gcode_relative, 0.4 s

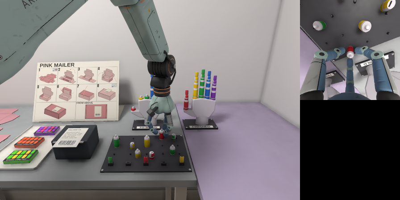R 519 -2 42, 1 0 -100, 44 90 1, 30, tips 0 -23 146, 20 11 146, -20 11 146. Base. Camera -16 -276 400, 80 48 -36, 51 -86 -3

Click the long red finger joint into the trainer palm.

G91 G1 X0.0 Y0.0 Z0.0 A0.0 B0.0 C0.0 S19.6
M100 (thumb) 0.0 5.6 0.1
M100 (index) -5.4 -2.8 0.0
M100 (middle) 6.0 -3.2 0.1
